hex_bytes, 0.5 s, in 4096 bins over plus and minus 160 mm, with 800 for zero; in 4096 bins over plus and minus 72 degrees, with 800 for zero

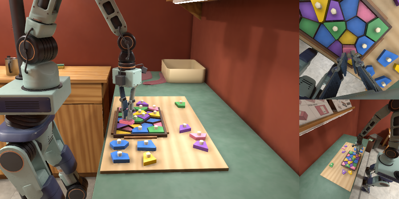R -80 389 955, 1 100 0, 85 -1 -53, 14. Base. Camera 477, 1 32 95, 100 -2 0

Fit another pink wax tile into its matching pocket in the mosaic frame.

8057EE849800800800EF6800800800
